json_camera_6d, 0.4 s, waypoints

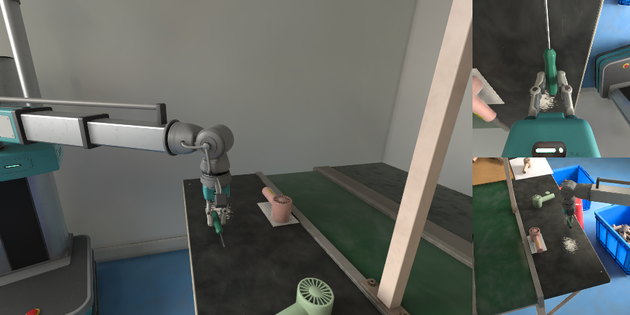R -48 151 565, -1 95 31, -97 6 -24, 17. Camera 1112, 1 -95 -31
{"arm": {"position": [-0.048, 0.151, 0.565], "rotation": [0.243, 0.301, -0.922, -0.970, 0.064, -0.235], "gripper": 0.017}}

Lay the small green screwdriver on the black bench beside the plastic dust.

{"arm": {"position": [-0.046, 0.106, 0.703], "rotation": [0.252, 0.300, -0.920, -0.968, 0.066, -0.243], "gripper": 0.007}}
